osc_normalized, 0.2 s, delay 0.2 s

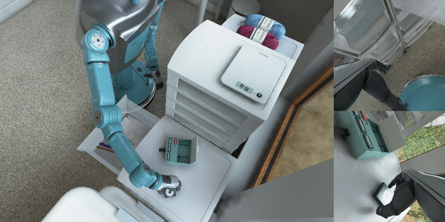R 726 -503 628, 22 -22 -95, 73 69 1, 40, tips 15 7 125, 15 80 125, 6 44 73. L 265 -6 477, -46 0 -89, -89 0 46, 96, tips 15 12 123, 21 -106 124, 4 -106 125. Camera 760 -630 1627, -23 39 -89, 83 56 3

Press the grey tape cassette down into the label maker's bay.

[0.000, 0.000, 0.000, 0.000, 0.000, 0.000, 0.32, -0.001, 0.036, 0.000, 0.000, -0.051, 0.000, 0.000, 0.000, 0.000, 0.000, 0.000, 0.000, 0.000, 0.000, 0.000, -1.00, 0.000, 0.000, 0.000, 0.000, 0.000, 0.000, 0.000, 0.000, 0.000]
